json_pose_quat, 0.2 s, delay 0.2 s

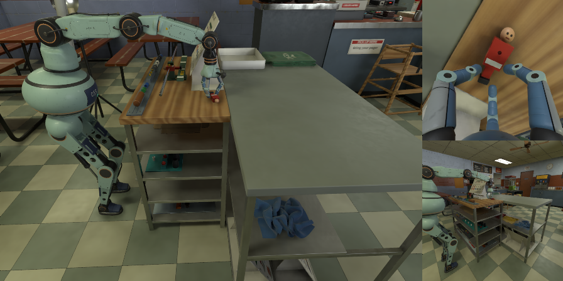R 691 -77 847, 0 1 -100, -98 -18 0, 45, tips 0 -31 147, 27 15 147, -26 15 147. Base. Camera 645 -1222 1332, 3 83 -56, 100 -4 0
{"arm": {"position": [0.691, -0.077, 0.847], "rotation": [0.002, -0.768, 0.640, 0.004], "gripper": 0.045, "thumb": [0.000, -0.031, 0.147], "index": [0.027, 0.015, 0.147], "middle": [-0.026, 0.015, 0.147]}, "base": [0.000, 0.000, 0.000]}

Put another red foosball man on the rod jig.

{"arm": {"position": [0.691, -0.078, 0.839], "rotation": [0.002, -0.768, 0.640, 0.003], "gripper": 0.044, "thumb": [0.000, -0.028, 0.147], "index": [0.024, 0.014, 0.147], "middle": [-0.024, 0.014, 0.147]}}
